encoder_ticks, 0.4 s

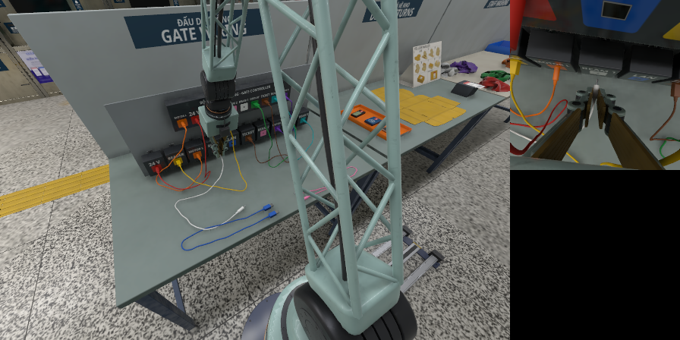R joints 2 25 125 3 13 -6, 716 -15 86, 29 0 -96, 2 -100 0, 10. Torso joints 18. Base. Head -29 44. Camera 51 170 631, 62 -35 -70, -48 -88 0
2067,2332,3472,2085,2196,1981,10,18,0,0,2048,1719,2554

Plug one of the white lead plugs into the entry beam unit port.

2064,2336,3467,2068,2196,2011,0,18,0,0,2048,1718,2554
